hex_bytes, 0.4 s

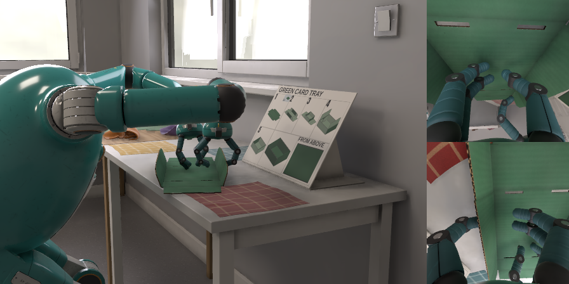R 9 328 1475, -2 100 -1, -100 -2 -8, 45, tips 0 -32 130, 12 31 131, -12 30 131. L -67 336 1575, 11 88 -46, 99 -9 7, 16, tips 0 15 145, 12 -23 149, -12 -14 147. Base. Camera 365, 0 17 99, 100 1 0

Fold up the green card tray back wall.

7FC84B7FF800800800A3D8008008008008008008008008008A27DD7B58C47F27A7DDC8008008008008607ED800800800800800800
